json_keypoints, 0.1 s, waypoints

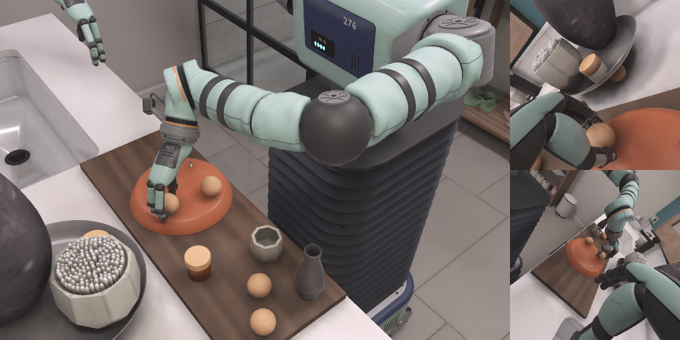R 481 -299 196, 0 0 -100, 7 100 0, 81, tips 13 -10 103, 18 89 104, 3 90 105. L 520 32 60, 0 0 -100, -82 -57 0, 30, tips 13 -17 104, 18 -59 105, 4 -60 105. Base. Camera 771 604 696, -45 -58 -68, -79 61 0
{"right": {"points": [480.9, -298.7, 316.4, 477.6, -349.1, 196.5, 484.5, -248.7, 196.4], "thumb": [12.6, -10.3, 103.3], "index": [17.8, 89.0, 104.3], "middle": [3.4, 89.6, 105.3]}, "left": {"points": [519.7, 32.4, 180.3, 499.9, 17.9, 60.3, 540.6, 46.5, 60.4], "thumb": [13.3, -17.2, 104.4], "index": [18.4, -59.4, 105.1], "middle": [3.6, -59.7, 105.0]}, "base": [0.0, 0.0, 0.000]}

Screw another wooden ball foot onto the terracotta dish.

{"right": {"points": [480.1, -298.0, 316.4, 478.1, -348.8, 196.6, 484.0, -248.4, 196.2]}, "left": {"points": [519.8, 32.3, 180.3, 502.8, 29.7, 60.3, 537.5, 34.5, 60.3], "thumb": [13.4, -35.2, 100.4], "index": [17.8, -49.3, 103.1], "middle": [3.6, -53.5, 104.0]}, "base": [0.5, -0.7, 0.001]}
